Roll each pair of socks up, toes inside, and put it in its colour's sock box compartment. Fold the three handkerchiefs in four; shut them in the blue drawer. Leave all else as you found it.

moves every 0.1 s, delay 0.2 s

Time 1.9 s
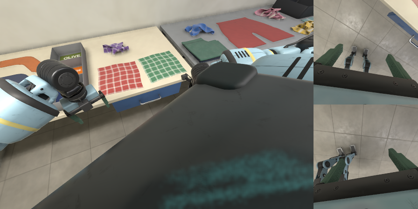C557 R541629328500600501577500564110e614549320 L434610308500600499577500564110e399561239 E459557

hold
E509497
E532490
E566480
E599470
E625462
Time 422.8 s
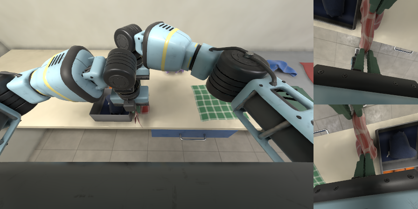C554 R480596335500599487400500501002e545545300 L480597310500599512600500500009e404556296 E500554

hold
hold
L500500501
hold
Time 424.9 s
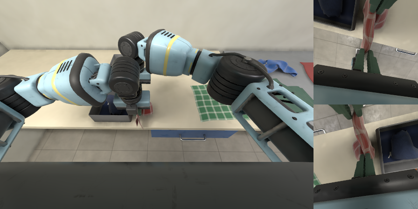C554 R481602335497599488400498501002e547549301 L481603310498599512600502499009e405559297 E500554

R507514499500500502500 L506514499500500502500
R510512500500500502500 L509513499500500502500
R512512500500500502500 L512511500500500502500
R514511500500500502500 L514511500500500502500
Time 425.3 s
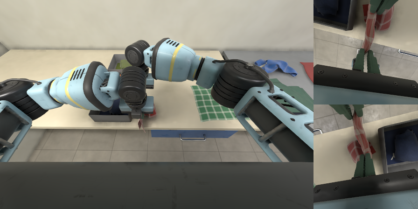C554 R483608335495599488400495501002e551552301 L483609309495599512600505498009e408561297 E500554

R514511500500500502500 L515511500500500502500
R514511500500500502500 L514511500500500502500
R513511500500500502500e518505499 L513511500500500502500
R513511500500500503500e517504500 L512512500500500502500
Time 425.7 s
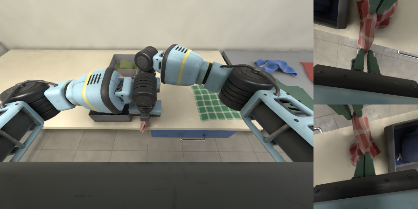C554 R490613335492599488400492501002e560557301 L490614309492599512600508498009e417564299 E500554

R512512500500500503500 L512512501500500502500
R512512500500500502500 L512512500500500502500
R512512500500500502500 L512511500500500502500
R512511500500500502500 L512511500501500503500
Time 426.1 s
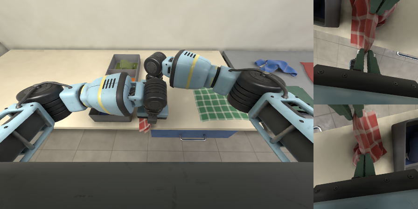C554 R495618335488599488401488502002e567559300 L495619309489599512599512498009e423567300 E500554

R513511500500500503500 L512511500e517501502
R512511500500500503500 L513512500500500502500
R512511500500500502500 L513511500500500502500
R512511500500500502500 L512512500500500502500
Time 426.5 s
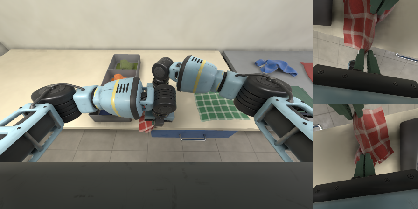C554 R500623335485598488401485502002e571561299 L500623309486598513599515499009e429568300 E500554

R512512500500500502500 L512512500500500502500
R512512500500500502500 L512512500500500502500
R512512500500500502500 L512512500
R513512500500500502500 L512511500500500501500
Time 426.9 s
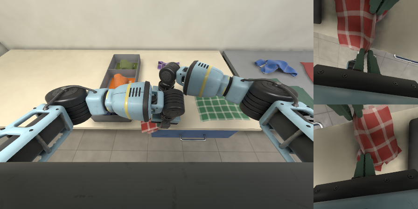C554 R505628335482598488402482501002e578566297 L506629309482597513598519499009e438570299 E500554

R513511500 L513510500500501502500
R514509500500500501500 L514509500
R514507500 L515508500
R513505500 L512505500
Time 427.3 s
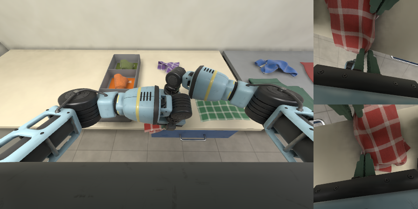C554 R511633334480597488402480501002e583568295 L511634309480597513598521498009e445572298 E500554

R509504500 L509503500
R505502500 L505502500
hold
hold
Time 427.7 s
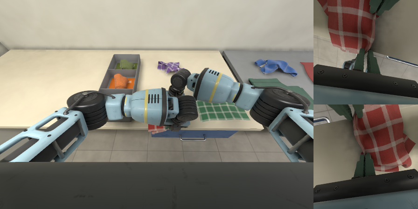C554 R515634334479597488402479502002e586569294 L515635309480597513598521498009e449573297 E500554

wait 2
R503500500500500497511 L502499500500499497510
R505499500500500495525e496492503 L505498501500499495517
R505498501500500493500 L506498501500500494500
R505498501500500493500 L505498501500500493500
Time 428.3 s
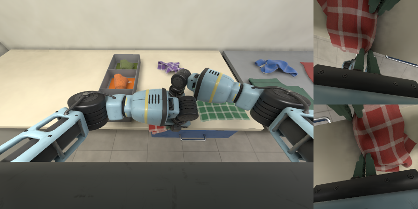C554 R516634334482598488402482502019e586568294 L516635309483598513598518499023e448573297 E500554

R504501500
R502500500 L501499500
hold
hold
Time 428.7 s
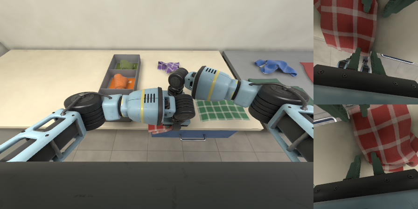C554 R518634335489599488401489502027e585566295 L518635309490599512599511499026e446574297 E500554

hold
R504499500500500496503 L505500500500500496503
R509497500500500492509 L509497500500501493510
R507489500501500492500 L507489500500501493500
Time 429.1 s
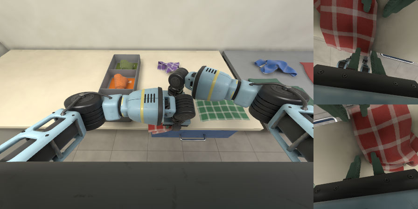C554 R518634335490599488401490502027e584566296 L518635309490599512599510499026e446575297 E500554

R504479500501500494507 L504480500500500494507e492492505
R501470500 L501470500500500496500e493486507
R499466500499501499503 L499466500500501499500e496483507
R499472499500506501500 L497474499500506501500
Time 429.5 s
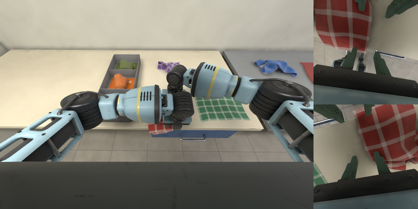C554 R521629335499599489400499502043e583562297 L521630309499599512600501498043e444573298 E500554

R499484497501512503500 L495488497501512503504
R501490495501516503500 L492495495502516504500
R503491493500517504503 L490497492502517504500
R504493490501517504500 L487498489501518504500
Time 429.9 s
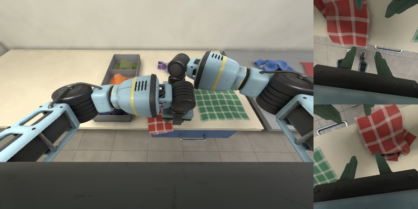C554 R520618334496599490401497514046e588557297 L519619308499599514599502486047e441567300 E500554

R505494487501518504500e521498492 L486498488501518504504
R505494485501518504500 L485498487502518503500
R506495485501517504504 L484498486502517503500
R506496484501517504500 L483499487502517504500
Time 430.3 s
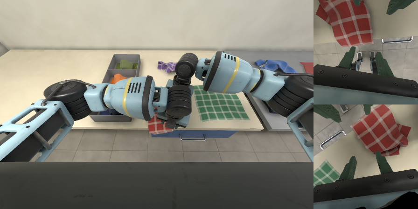C554 R522615329488599493408491539049e597557293 L513618304498599517592508461051e436565301 E500554

R506496484501518503500 L483499489502517504504
R505498485500518503500 L484499490502518504500
R505499486501517504503 L485499492502517504500
R504500486504516504500 L486500494504516504500e490490502
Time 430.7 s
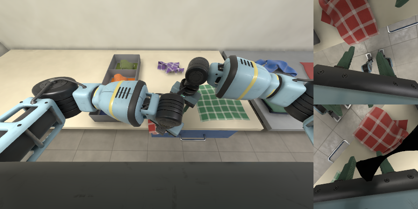C554 R524613323482598499420486559053e603558290 L507618299498598520580514441055e431563301 E500554

R502501486506516503500 L486501496506516504500
R499503485507516503500e511501492 L486501497508516504500
R496503485508516503500e508504493 L486501498508516504503
R494504483509516504500e504509494 L486502497508516504500
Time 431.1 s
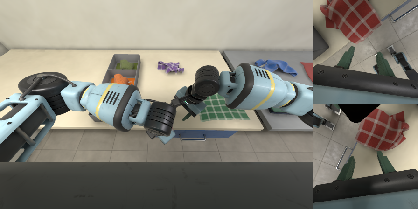C554 R525613317477597509438478575056e610560284 L500618296498596527561522424055e426559302 E500554

R493506482508516503503 L486503497508515503500
R492507481508516503500 L487503498508515503500
R491508482508515503500 L488504498509515504504
R491509482508516504500 L489505498509515504500
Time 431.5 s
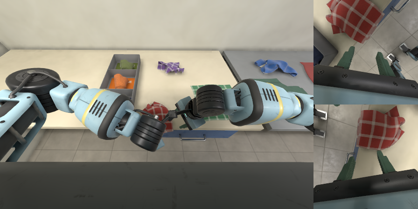C554 R523615310477594527459466584059e612563282 L494619295502592538541534416055e422557302 E500554

R491508483508516504500 L490504499508516504500
R492508485509516503500 L492505499508516504500
R493509487509515503500 L493506499509515503500
R495509489510513503500 L496506500510513503500e501497501
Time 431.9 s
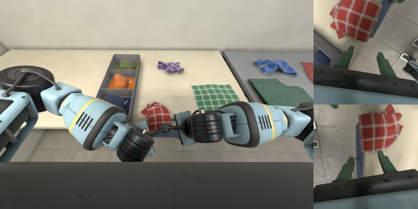C554 R519619301481587545483452586059e605575282 L489620295508586550516549414059e417554301 E500554

R497509491511511503500 L498506501511510503500
R498510492514507502500 L499507500514506502500
R498510494517502500500 L500509499517502501500
R498511495518500500500e489514495 L501511497518500500500
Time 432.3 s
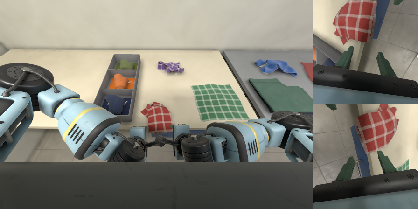C554 R517623296487578561501438579059e598585281 L488623295514578561499562422059e420555302 E500554

R499512496518500500500e489514495 L501513495518499500500
R499512496519500500500e489516493 L502514493518500500500
R499513496518500500500e492519488 L505514492517501500500e521537489
R499509498513500500500e496516487 L513512489511502497500e488556474
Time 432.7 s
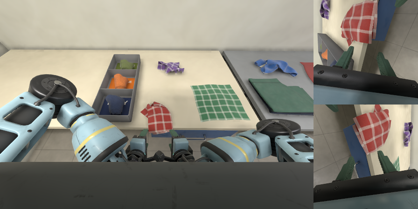C554 R516627294488562578501422562059e595589279 L488627294515561577499578438059e428564301 E500554

R499507499508500500500e499511490 L510509492506501497500e455572456
R499504499506500500500e499507493 L494504500507499501500e443566445
R499503499504500500500e500505496 L487501504507498504500e461539460
L493500503e485513484
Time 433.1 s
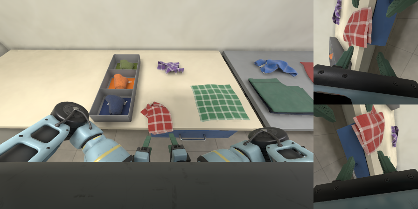C554 R516631293488545588501411546059e592596275 L492632290518547586501588452059e424587290 E500554

R501500501
hold
hold
hold
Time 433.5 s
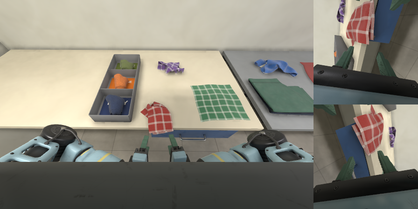C554 R516632293488542590501409542059e592597273 L489633291515542590499591458059e415597280 E500554

R504503502502499500500 L503503501502502499500e498502497
R509506505504497501492e515499492 L507507503504504498500e497505494
R513508508506496501500e524499485 L510512506507506498500e496507492
R514510510508495501490e526499484 L513513508508508498500e495508490
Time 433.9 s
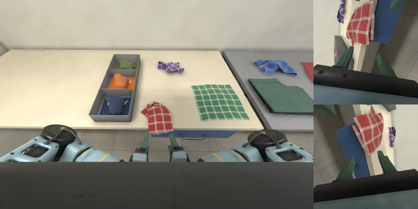C554 R516632294488541590501409541059e593597273 L489633291516541590499591459059e414597280 E500554

R512509512510494502500e521495489 L514512509509509497500e495508489
R509508512510494502494 L513510510509509497500e495507491
R505504511508495502500 L512506510508508497500e499503496
R501502511507496501500 L512503511507506498500
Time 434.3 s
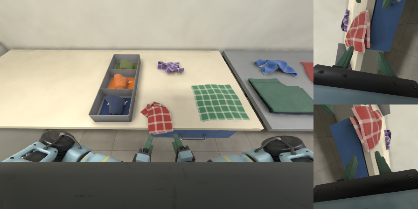C554 R522636298479528594500404529040e604595267 L495639295529528592499596471059e412601275 E500554

R498500513504497501500 L512500513504504499500
R496500514501499500497 L510500515
R495499516 L508499518500500499500
R494500517 L507500518
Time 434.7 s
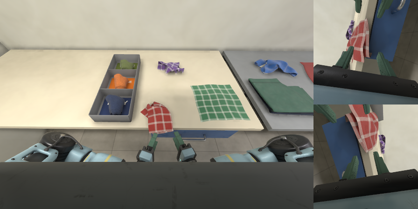C554 R522637304474520594500402521036e604594269 L500640300536520591499598479059e414600276 E500554

R495500516 L506500516500500500500
R496500512e496496507 L503500512e504495506
R498500506 L501500506
L500500502
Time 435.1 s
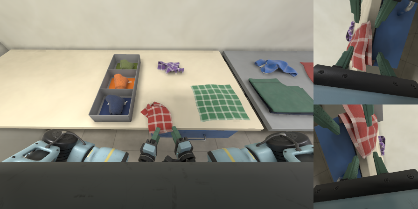C554 R521637310474520594500402521036e603593271 L503640307536519591500598479059e416599278 E500554

hold
hold
R499500500500500500495 L500498500500500500494
R497499500500500500486 L500497500500500500484
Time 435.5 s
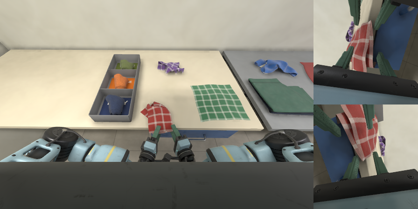C554 R520637311474520594500402521036e603592272 L504640308536519591500598479059e416599279 E500554

R496499500 L500495500
R497499500500500501491 L501494500500500500491
R497499500 L501494500
R498499500500500500494 L500495500500500501493
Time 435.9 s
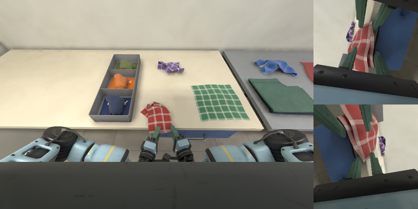C554 R519637311474520594500402521013e602593272 L504638308536519591500598479034e415598279 E500554

R499500500 L499496500
R499500500501500500495 L500497499500500500497
L500498499
hold
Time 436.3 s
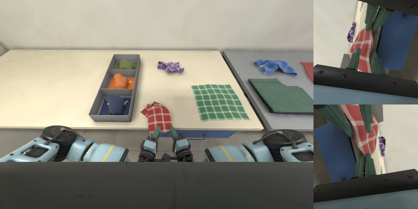C554 R519637311474520594500402521002e601593272 L504636308536520591499598479024e415597280 E500554

R500501499
hold
R500501500 L500500500
hold
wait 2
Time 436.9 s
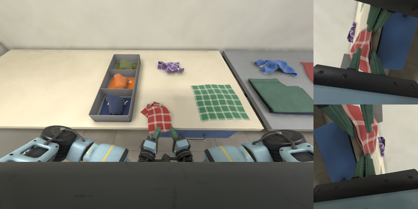C554 R518637311474519595500402520002e601593272 L504636307536520591499598479024e415597280 E500554

R500500500499500500500 L499500500
L499500500500499500497
L498500500
R500501500 L497500500
L495500500
L494500499
